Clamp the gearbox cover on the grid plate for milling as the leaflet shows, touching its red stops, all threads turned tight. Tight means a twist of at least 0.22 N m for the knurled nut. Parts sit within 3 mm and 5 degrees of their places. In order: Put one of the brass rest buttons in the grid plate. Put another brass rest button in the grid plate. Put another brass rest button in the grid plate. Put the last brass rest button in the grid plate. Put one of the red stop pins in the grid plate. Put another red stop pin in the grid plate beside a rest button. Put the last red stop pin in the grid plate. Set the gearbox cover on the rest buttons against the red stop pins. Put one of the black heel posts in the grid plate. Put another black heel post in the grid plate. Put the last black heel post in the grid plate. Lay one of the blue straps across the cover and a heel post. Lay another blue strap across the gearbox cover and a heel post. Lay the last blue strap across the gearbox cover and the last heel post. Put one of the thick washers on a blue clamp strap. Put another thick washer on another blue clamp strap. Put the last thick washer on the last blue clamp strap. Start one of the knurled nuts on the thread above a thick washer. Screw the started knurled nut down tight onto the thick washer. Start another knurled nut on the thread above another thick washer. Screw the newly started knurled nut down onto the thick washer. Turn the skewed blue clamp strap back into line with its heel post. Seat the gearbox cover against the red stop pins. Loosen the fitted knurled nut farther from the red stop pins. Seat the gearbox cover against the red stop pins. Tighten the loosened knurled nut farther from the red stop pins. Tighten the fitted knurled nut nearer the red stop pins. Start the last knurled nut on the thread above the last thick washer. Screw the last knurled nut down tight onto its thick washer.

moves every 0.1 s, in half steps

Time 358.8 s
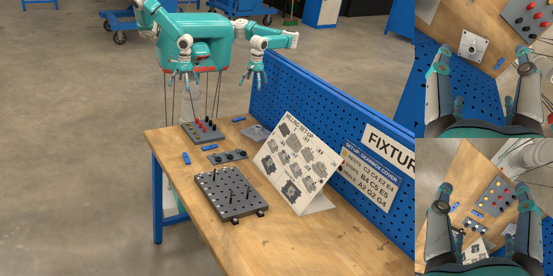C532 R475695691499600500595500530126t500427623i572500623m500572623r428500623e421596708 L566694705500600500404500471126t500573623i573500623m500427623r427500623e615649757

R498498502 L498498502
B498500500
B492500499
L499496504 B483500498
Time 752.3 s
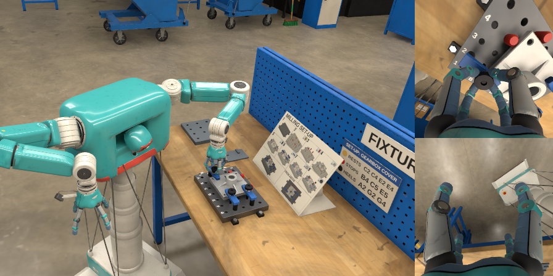C532 R409729481499600500548500588126t500427623i572500623m500572623r428500623e341654472 L517746583500600500597500525028t500520622i520500622m500479623r479500623e541684650

L498496502500604500500t500482490i472500483m500529482r530500482e500494500
L498496500500606500500t500483491i474500485m500527484r528500483
L498496500500606500500t500486493i478500489m500523488r524500487
L498496502500606500500
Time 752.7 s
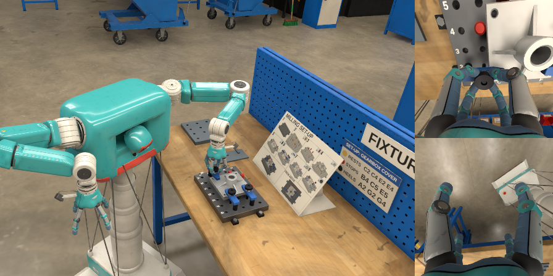C532 R409729481499600500548500588126t500427623i572500623m500572623r428500623e341655472 L517746583500600500586500449027t500520622i520500622m500480623r479500623e541684650

L498496502500606500500
L498496502500604500500t500483491i475500485m500526485r527500484
L498496502500604500500t500481490i472500483m500529483r530500482e499494496
L498496502500606500500t500479488i469500480m500531480r532500479
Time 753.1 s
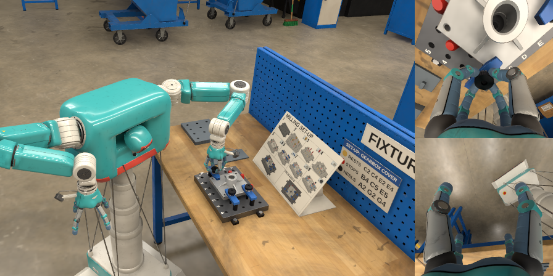C532 R409729481499600500548500588126t500427623i572500623m500572623r428500623e341654472 L517746582500600501525501403027t500520622i520500622m500480623r479500623e541683649

L498496502500606500500
L498494502500604500500i470500481
L498494502500606500500
L498494502500606500500e500494500
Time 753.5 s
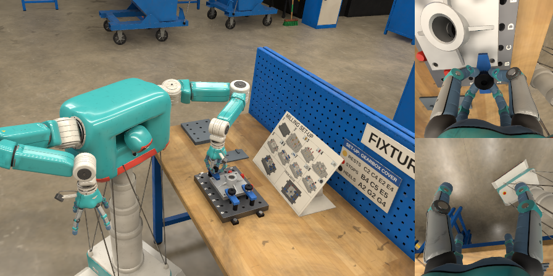C532 R409729481499600500548500588126t500427623i572500623m500572623r428500623e341654472 L517746582500600501450501414027t500520622i520500622m500480622r479500623e541683649

L499494504500606500500
L499494504500604500500
L499494504500604500500
L499494504500606500500
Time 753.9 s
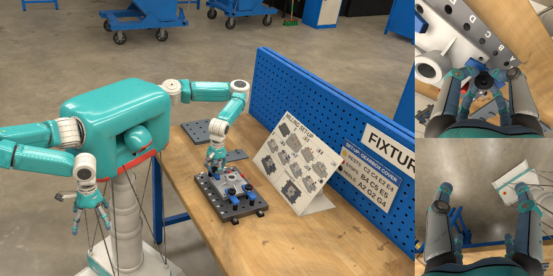C532 R409729481499600500548500588126t500427623i572500623m500572623r428500623e341654472 L517746582500600500404500473027t500520622i520500622m500480622r479500623e541683649

L499494504500606500500e500492502
L499494504500606500500
L499494504500606500500
L501494504500606500500
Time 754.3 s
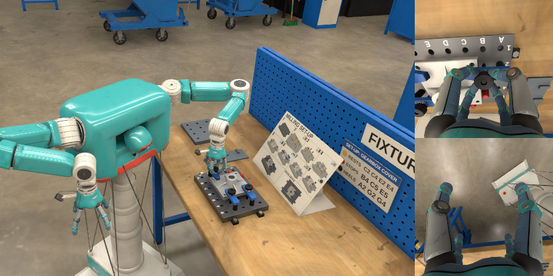C532 R409729481499600500548500588126t500427623i572500623m500572623r428500623e341655472 L517746582500600500413500549027t500520622i520500622m500480622r480500623e541682649

L501494504500584500500
L498494502500542500500
hold
hold
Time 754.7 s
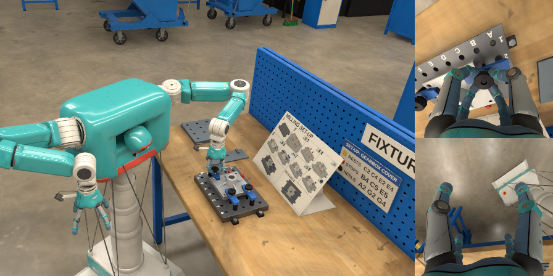C532 R409729481499600500548500588126t500427623i572500623m500572623r428500623e341655472 L517746582500600500429500570027t500520622i520500623m500480622r480500622e541682649

L498494502500546500500e500492498
L498494502500590500500
L498494502500608498500
L498494502500602498500i469500480r530500481
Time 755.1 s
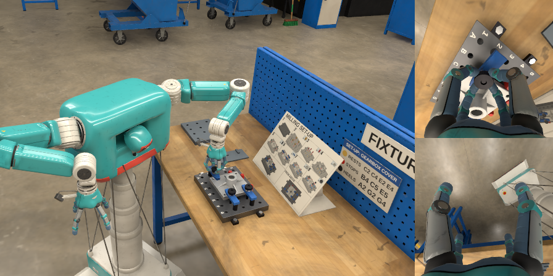C532 R409729481499600500548500588126t500427623i572500623m500572623r428500623e341654472 L517746582500600500480500598027t500520622i520500623m500480623r480500622e541682649

L498494502500568500500
hold
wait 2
Lt500489495i483500492m500517492r517500492
L498492502t500499500i499500500m500501500r501500500
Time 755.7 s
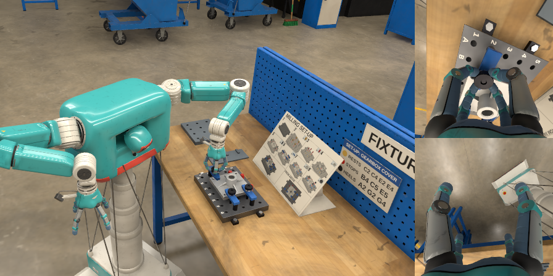C532 R409729481499600500548500588126t500427623i572500623m500572623r428500623e341654472 L517746582500600500498500600027t500520622i520500623m500479623r480500623e541682649

Lt500502500i501500500m500499500r499500500
Lt500503500i502500500m500498500r497500500
Lt500504499i502500499m500498499r497500499
Lt500508500i508500499m500493499r492500499
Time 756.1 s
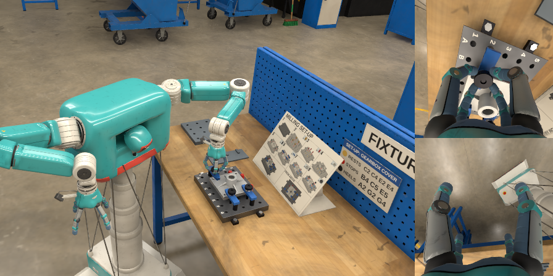C532 R409729481499600500548500588126t500427623i572500623m500572623r428500623e341654472 L517746583500600500500500600034t500523622i523500623m500476623r477500623e541681649

L500496502t500506501m500493500r492500500
L500490502t500505501i506500500m500494500
L498478500
L498464502r499500500
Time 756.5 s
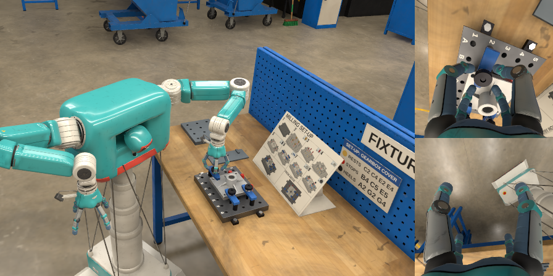C532 R409729481499600500548500588126t500427623i572500623m500572623r428500623e341654472 L517744583500600500501500600047t500530623i530500623m500470623r469500623e541680650

L501444514500494500500t500501500
L505432532500482500500
L511430557500462500500e482450566
L515438583500444500500e470450593
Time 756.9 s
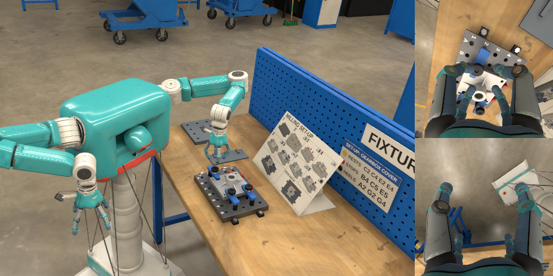C532 R409729481499600500548500588126t500427623i572500623m500572623r428500623e341654472 L518731589500600500486500599048t500531623i530500623m500469623r469500623e539672658

L518454598500436500500e458460610
L520470604500436500500e444466615
L518490598502440500500
L515506583502450500500
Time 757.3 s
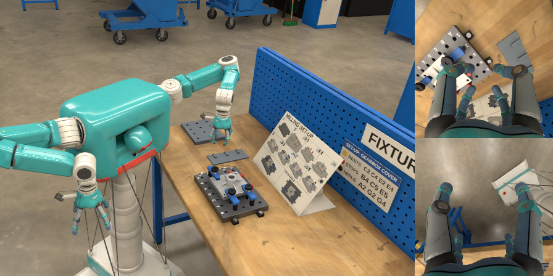C532 R409729481499600500548500588126t500427623i572500623m500572623r428500623e341655472 L522724611501600500443500582048t500531623i530500623m500469623r469500623e528664682

L511520555500468500500
L507524529500484500500
L503514512
hold
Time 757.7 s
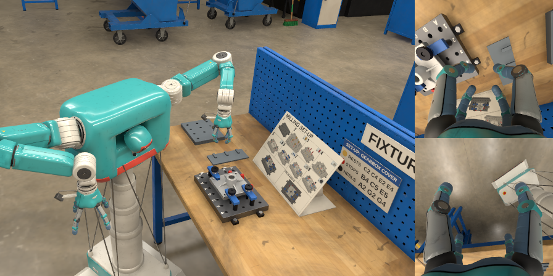C532 R409729481499600500548500588126t500427623i572500623m500572623r428500623e341655472 L523729619500600500430500572048t500531623i530500623m500469623r469500623e522664690

hold
L498498500500500500500
hold
hold
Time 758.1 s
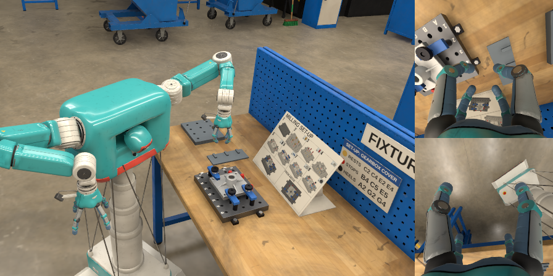C532 R409729481499600500548500588126t500427623i572500623m500572623r428500623e341655472 L523729619500600500430500572048t500531623i530500623m500469623r469500623e522664690

hold
hold
hold
hold
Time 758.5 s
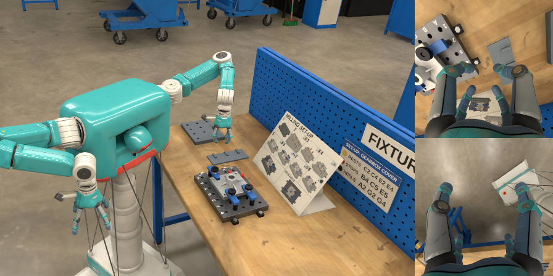C532 R409729481499600500548500588126t500427623i572500623m500572623r428500623e341655472 L523729619500600500430500572048t500531623i530500623m500469623r469500623e522664690

done
